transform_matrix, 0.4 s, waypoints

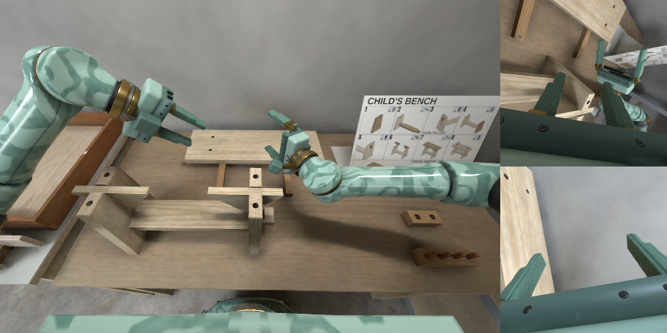R 555 -59 973, 86 50 -10, 12 0 99, 110. L 473 131 1047, 20 -68 -71, 18 -68 71, 48. Base. Head 0 52. Camera 156 0 1329, 61 0 -79, 0 -100 0
right matrix: -0.496 0.117 0.861 0.555 0.866 -0.005 0.500 -0.059 0.063 0.993 -0.099 0.973; gripper: 0.110
left matrix: 0.964 0.182 0.196 0.473 0.267 -0.682 -0.681 0.131 0.010 0.709 -0.706 1.047; gripper: 0.048
base: 0.000 0.000 0.000
head: 0.002 0.908

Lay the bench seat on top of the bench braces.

right matrix: -0.489 0.123 0.864 0.567 0.870 0.003 0.492 -0.058 0.058 0.992 -0.109 0.849
left matrix: 0.963 0.181 0.197 0.473 0.268 -0.682 -0.680 0.131 0.011 0.708 -0.706 1.047
